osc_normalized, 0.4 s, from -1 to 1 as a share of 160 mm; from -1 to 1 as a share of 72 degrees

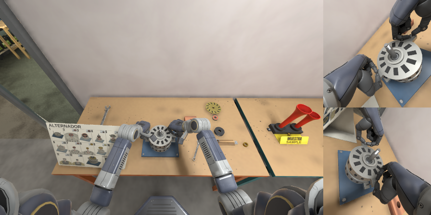R 479 -76 117, 0 0 -100, 67 74 0, 0, tips 16 35 105, 20 56 108, 7 44 66, -10 42 59, -21 40 53. L 478 91 118, -1 0 -100, -95 30 1, 0, tips 18 -34 106, 19 -56 108, 7 -44 66, -9 -41 58, -21 -40 53. Base. Head 0 50. Camera 110 -1 810, 64 0 -77, 0 -100 0

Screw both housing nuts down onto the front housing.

[-0.004, -0.011, 0.003, 0.003, -0.001, -0.447, 1.00, 0.001, 0.007, -0.003, 0.000, 0.000, 0.000, 0.000, 0.000, -0.007, -0.003, 0.004, -0.007, 0.000, 0.000, 0.000, 0.003, -0.008, 0.000, -0.003, 0.004, -0.452, 1.00, -0.001, -0.007, -0.002, 0.000, 0.000, 0.000, 0.000, 0.000, -0.015, -0.005, -0.010, -0.015, -0.003, -0.009, -0.012, 0.000, 0.000, 0.000, 0.000, 0.000]
